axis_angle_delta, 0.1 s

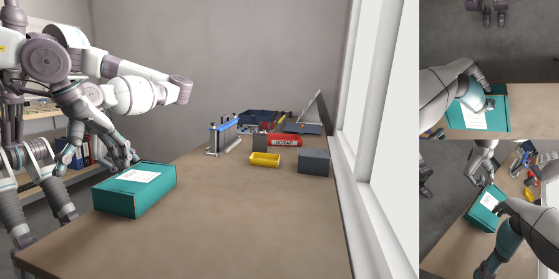R 630 -99 152, 22 -21 -95, -13 96 -24, 119, tips 22 -29 142, 30 145 143, 6 145 144. L 511 101 79, 70 44 -56, 40 41 82, 11, tips 21 -36 153, 23 -80 155, 9 -54 93. Base. Camera 1136 -410 364, -50 83 -26, 86 52 0

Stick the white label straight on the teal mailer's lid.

right position: 0.3 -2.9 1.5; rotation: -0.02 0.00 -1.00 2.4; thumb: 0.0 0.0 0.0; index: 0.0 0.0 0.1; middle: 0.0 0.0 0.0
left position: -0.3 -2.0 -0.1; rotation: 0.81 0.55 -0.21 0.1; gripper: 1.1; thumb: 0.0 0.0 0.0; index: -0.1 0.0 0.0; middle: 0.0 0.0 -0.1
base: 0.0 0.0 0.0
